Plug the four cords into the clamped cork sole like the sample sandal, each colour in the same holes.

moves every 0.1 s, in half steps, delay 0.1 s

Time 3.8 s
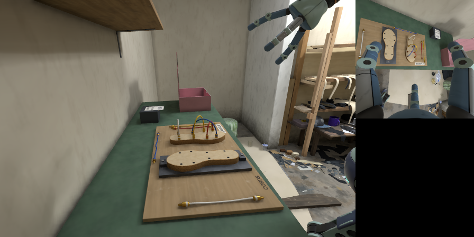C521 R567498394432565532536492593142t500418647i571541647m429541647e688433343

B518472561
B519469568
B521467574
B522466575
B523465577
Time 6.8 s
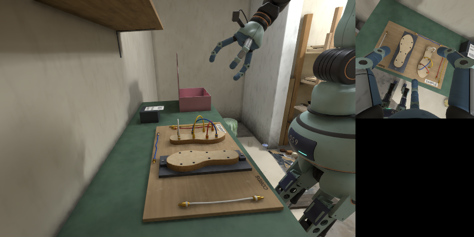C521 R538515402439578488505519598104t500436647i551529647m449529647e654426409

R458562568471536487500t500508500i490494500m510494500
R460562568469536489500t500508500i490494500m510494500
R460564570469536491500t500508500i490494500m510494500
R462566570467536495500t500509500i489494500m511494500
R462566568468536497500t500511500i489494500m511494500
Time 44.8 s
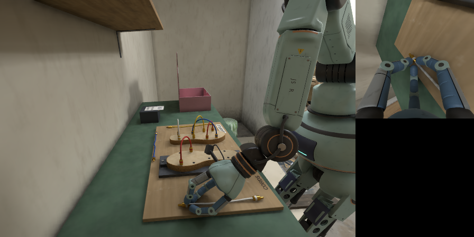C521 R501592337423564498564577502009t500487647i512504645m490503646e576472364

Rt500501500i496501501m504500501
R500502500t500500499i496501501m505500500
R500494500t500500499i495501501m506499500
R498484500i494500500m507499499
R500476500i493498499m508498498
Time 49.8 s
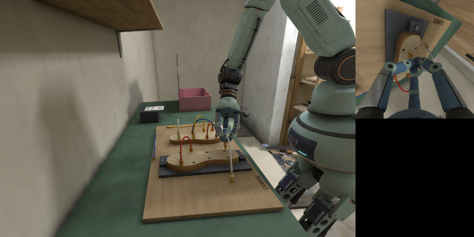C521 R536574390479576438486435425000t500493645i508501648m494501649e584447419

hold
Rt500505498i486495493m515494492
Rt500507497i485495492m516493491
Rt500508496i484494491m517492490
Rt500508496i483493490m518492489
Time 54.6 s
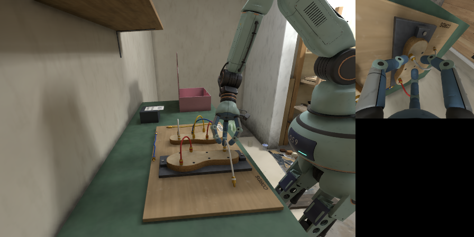C521 R537578392478579442481438423034t500474647i521513646m479512646e583448419

R509470485491548487500
R508470473488556483500
R505472465486560481500
R502478460484562479500
R502482458482562479500
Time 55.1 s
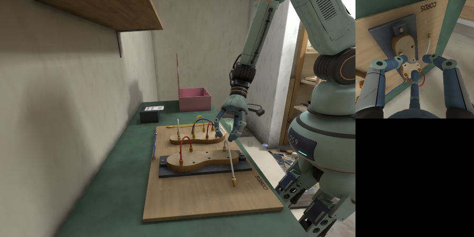C521 R538571387463577448444437446038t500474647i524514646m477513646e592440414

R502486458482560477500
R502490458482560476500
R502496460482560474500
R503500462482560474500
R505504463480560474500
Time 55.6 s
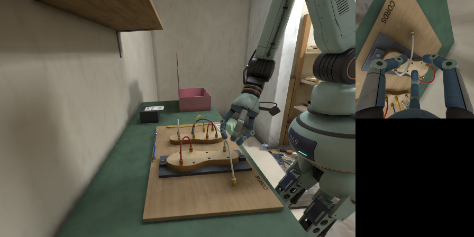C521 R539567375454579460414449499037t500474647i523514646m477513646e599436405

R505508467480560474500
R504512472482558474500
R504518472482560474500
R504522474482560474500
R502526476482558474500
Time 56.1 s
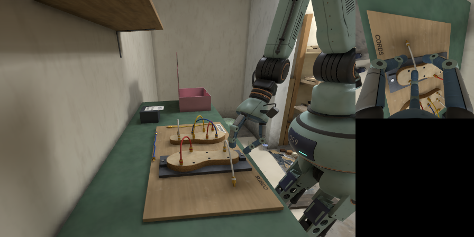C521 R540571366455585472423479560037t500474647i523514646m477513646e599437396

R498528478482552476500
R494526480486544481500
R495520486491532487500
R497514490495520490500
R497508494498508496500
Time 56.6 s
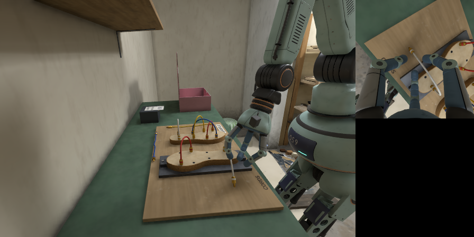C521 R540577361461590478452500588037t500474647i523514646m477513646e594441391

R500502498
hold
R500500502500500500500
hold
R500500500
hold
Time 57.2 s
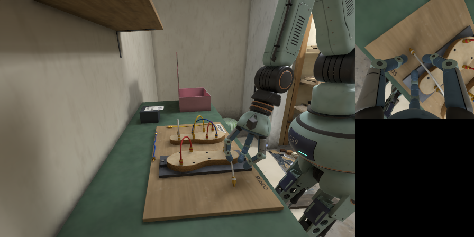C521 R540578360461590479454501589037t500474647i524514646m477513646e594442391

hold
R493516493501506494500t500505500i496498500m503498500
R487530487501510488500
R485536487501508490500t500505500i496498500
R487532491t500505500i496498500m503498500
R492526495t500505500i496498500m503498500
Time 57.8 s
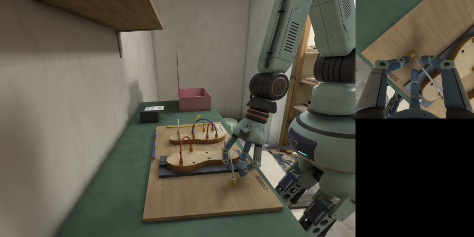C521 R537585358466592481459503591028t500480647i519511646m480511646e588447387

R494518497t500505500i496498500m503498500
R498510498t500505500i496497500m503498500
R498504498t500505500i496497500m503498500
Rt500505500i496497500m503498500
Rt500505500i496498500m504498500
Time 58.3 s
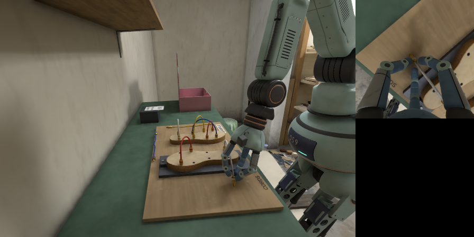C521 R536588358466592481459503591015t500487647i514508647m484509646e586449386

Rt500505500i496498500
Rt500505500i496497500m504498501
R500498502t500499500i495497500m504498501
R500492504i495497499m504498500
R503484508i494497499m505497499
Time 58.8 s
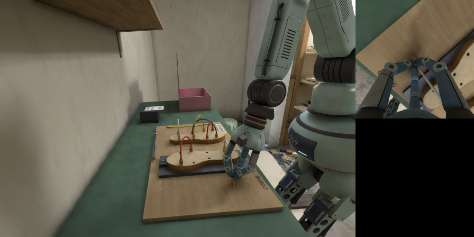C521 R536587358466592481459503591006t500490647i509505647m489506647e586448387

R503478510i494497499m506497499
R503480510
R503484508i494497499m507498499
R500490504i493497499m508497499
R500496502i494498498
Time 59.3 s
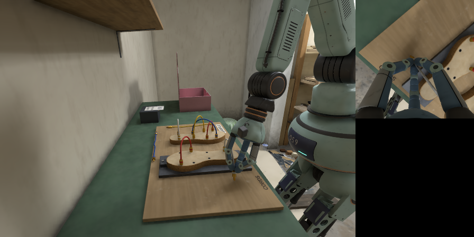C521 R537582360466592481459503591004t500489647i508503649m490503649e590445389

R500498500t500501499m506499497
Rt500506498i488495494m511496494
Rt500512494i481492488m518492488
Rt500516491i475488482m525489483
Rt500515491i474488481m526488482
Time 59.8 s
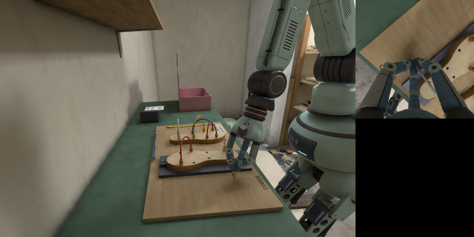C521 R537582360466592481459503591000t500493646i507501648m492501648e590445389

R500498500t500510495i480491487m520492488
R500490504501502494500t500505498i485494492m514495493
R502480504503502486500
R505476510510502479500m514495492
R506478518518502474500
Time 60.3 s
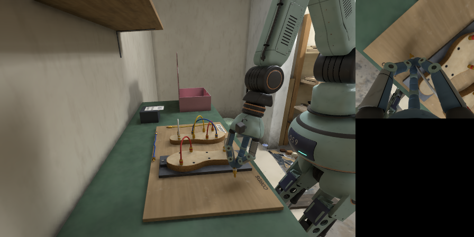C521 R538579361474595485460504592000t500493646i507501649m492501648e592443391

R504482522528502479500
R504486522535500489500
R502488524544502498500
R500490528547504504500
R497490530543508504500t500507496i483493490m516494491
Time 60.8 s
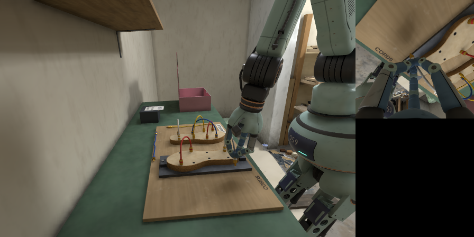C521 R539575368483598514462480590000t500493646i507501649m492501648e593443388

R493490533534512503500t500504498i487496493m512496494
R492494529524510502500
R494500521516508501500
R497502512510506501500
R497502506
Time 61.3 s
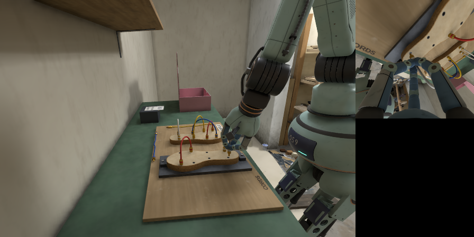C521 R537573376484590540471457585000t500493646i507501649m492501648e590447382

R498502502502500500500
hold
hold
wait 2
R500506502503500494500
R500510502509500489500
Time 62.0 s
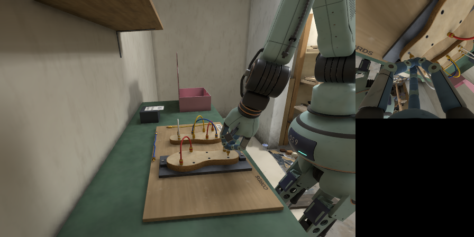C521 R537573376484590541470456585000t500493646i507501649m492501648e589448381

R500512500
R500510500502500498500
R500510502
R500512500
R500514500
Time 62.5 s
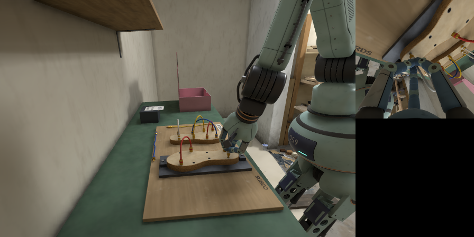C521 R537576377488589544468454583000t500493646i507501649m492501648e587451379

R500516500
R500518502
R500518502
R500522502
R500524502
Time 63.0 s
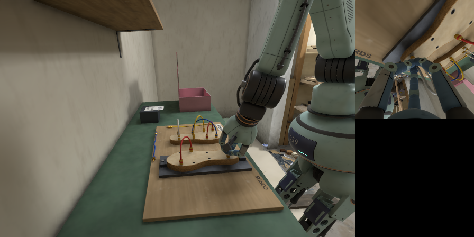C521 R537579377488589544468454583000t500494645i507502649m492502648e585453378

hold
R500516502m512495494
R500506502
R500498502
R498496504
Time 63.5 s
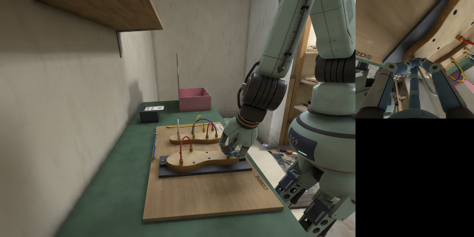C521 R537579376488589545468454583000t500494645i507503649m492503648e585452378

R500496502
R500496500
hold
Ri486495492m513495493
Rt500505498i485494492m514495492
Rt500505497i484493491m515494491
Rt500506497i483493490m516494491
R500500500m516494490
R500502500t500500498i490497493m509498493
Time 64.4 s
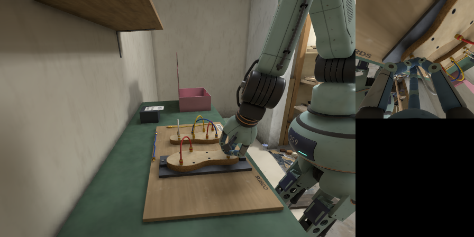C521 R537579377488589544468454583000t500493645i507501649m492501648e586452379

R500502500t500489500i505506497m495506497
R500498498t500481501i515511498m486511498
R502490498500498500500t500482502i516512499m485512499
R503482494502490498500i514510500
R503476490504482496500i506504501m494504501
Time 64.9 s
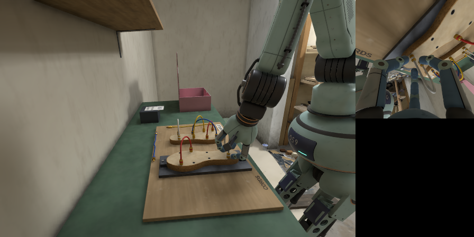C521 R537578376488589544467454583031t500476646i520511646m480511646e586451379

R499464484507470493500
R492450483511456489500
R483446489515448485500m501500500
R474448496519444482500
R462454503522444478500
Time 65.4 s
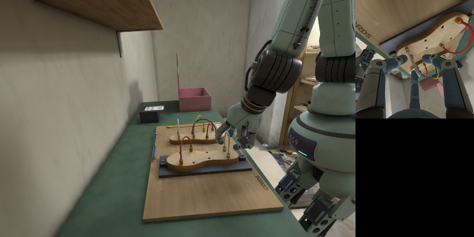C521 R533564373479585547431452555038t500473646i523513647m477514647e593446380

R453460512524446476500
R446468523524448474500
R441476531521450470500
R435482540519452468500
R430488546519454468500
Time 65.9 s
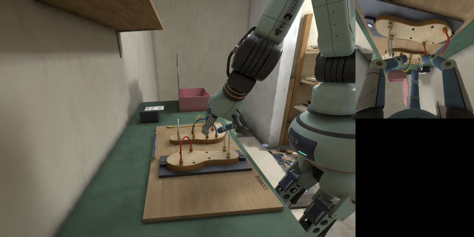C521 R520556379477582553406466511038t500473646i523513647m477514647e590447382

R430496550517454468500
R430502554513456467500
R431508558513456467500
R433512560513456467500
R435516562515456467500
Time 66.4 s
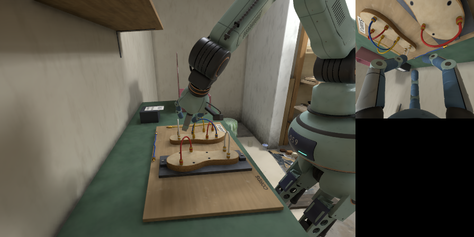C521 R502556394480581555405499468038t500473646i523513647m477514647e580453386

R437520564515456465500
R441526563517456464500
R443528563519456462500
R445532563519458462500
R451536561519458460500
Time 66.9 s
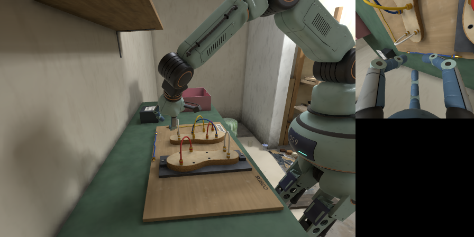C521 R484563414487578561434539435037t500473646i523513647m477514647e565469393

R453542560520458458500
R457544558522460458500
R459550556522462458500
R463554555522466458500
R468554547519470464500
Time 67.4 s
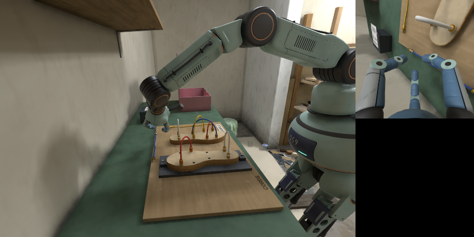C521 R473576430495569572483570431037t500473646i523513647m477514647e554493396

R475548534514476473500
R484536521510484481500
R489524511505492490500
R494512505502496496500
hold
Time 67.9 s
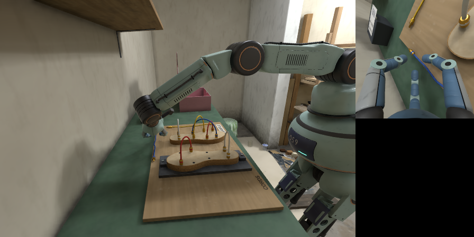C521 R469584436496565576504576435037t500473646i523513647m477514647e551509398

hold
hold
hold
R497510530502506500500t500505500i495497499m504497500
R495522557502510500500
R496528549500508500500t500505500i495497500m504497500
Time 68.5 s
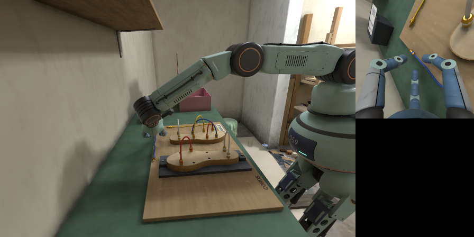C521 R469586440498564577502577436033t500476646i521512647m479513647e550514401

R498524524t500502499i496498499m503498499
R503516510t500507497i490495496m510495496
R507506505t500503499i496498498m504498498
R512502503t500507498i491495496m509495496
R514502501t500497502i505503502m496502502
